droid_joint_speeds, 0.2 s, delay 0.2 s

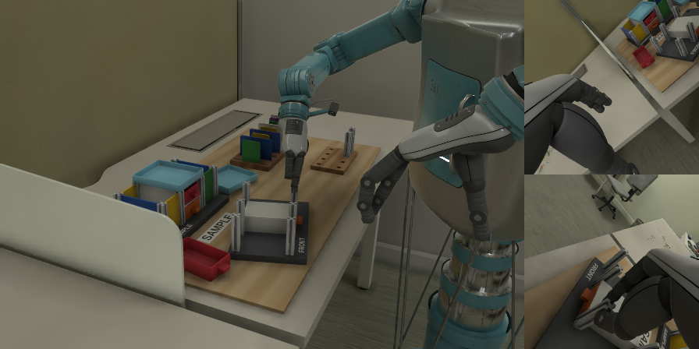R joints 55 52 -71 120 69 -48 -15, 386 -102 849, 2 7 -100, 25 96 7, 2, tips 15 34 124, 16 58 125, 7 45 63. L joints 52 119 -52 139 106 -36 -8, 329 362 1022, 0 0 -100, -87 50 0, 96, tips 15 12 123, 21 -106 124, 4 -106 125. Torso joints 295. Base. Camera 561 808 1278, -11 -91 -40, -99 11 2

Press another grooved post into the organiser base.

[-0.02, -0.01, -0.01, -0.02, -0.01, 0.02, -0.01, 1.00, 0.000, 0.000, 0.000, 0.000, 0.000, 0.000, 0.000, 0.000, 0.000, 0.00, 0.00, 0.00, 0.00, 0.00, 0.00, 0.00, 0.00, 0.000, 0.000, 0.000, 0.000, 0.000, 0.000, 0.000, 0.000, 0.000, 0.000, 0.000, 0.000, 0.00]
